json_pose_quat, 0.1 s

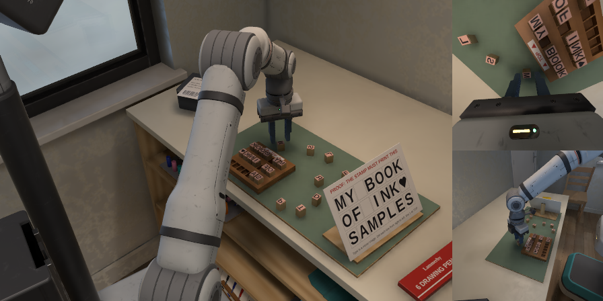R 545 406 55, 0 0 -100, -94 35 0, 30. Camera -80 -481 876, 36 70 -62, 86 -51 -8
{"arm": {"position": [0.545, 0.406, 0.055], "rotation": [0.000, -0.569, 0.822, -0.001], "gripper": 0.030}}

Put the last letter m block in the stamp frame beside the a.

{"arm": {"position": [0.546, 0.404, 0.040]}}
